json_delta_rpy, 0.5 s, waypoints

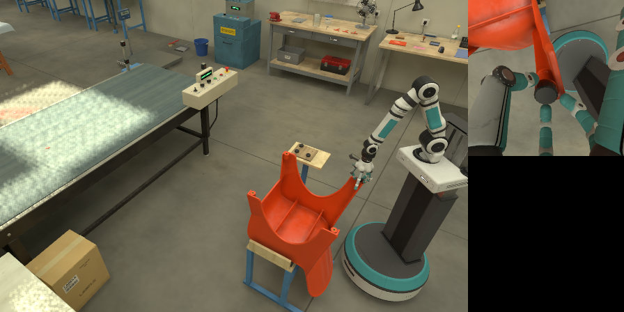R 371 -102 491, -1 0 -100, -88 47 1, 42, tips 0 -29 146, 113 -36 129, 17 23 146, -17 23 147, -113 -37 129. Base. Camera 1503 1125 1840, -20 -76 -62, -97 25 0

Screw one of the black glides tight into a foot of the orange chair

{"arm": {"position": {"x": -0.5, "y": 0.4, "z": -0.3}, "rotation": {"roll": -0.1, "pitch": -0.2, "yaw": -1.3}, "grip": 0.17, "thumb": {"thumb_x": 0.0, "thumb_y": 6.3, "thumb_z": 0.0}, "index": {"index_x": 0.1, "index_y": 0.0, "index_z": -0.1}, "middle": {"middle_x": -4.8, "middle_y": -6.5, "middle_z": 0.1}, "ring": {"ring_x": 5.4, "ring_y": -7.6, "ring_z": 0.1}, "little": {"little_x": 0.2, "little_y": -0.4, "little_z": 0.2}}, "base": {"forward": 0.0, "left": 0.3, "turn_left": 0.0}}
